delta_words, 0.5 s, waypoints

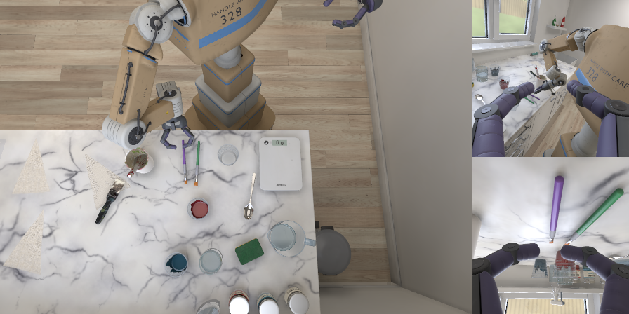R -217 1071 289, 8 73 -68, 99 0 11, 22, tips 0 -20 130, 0 19 130. L 270 659 569, -89 7 -46, -46 -28 84, 40, tips 0 29 146, 0 -28 147. Camera 2028, 0 97 23, 100 0 0

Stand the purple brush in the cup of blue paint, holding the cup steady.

R right 3 down 26 near 7 close 1t500500500i500500500 L up 1 away 1t500500500i500500500
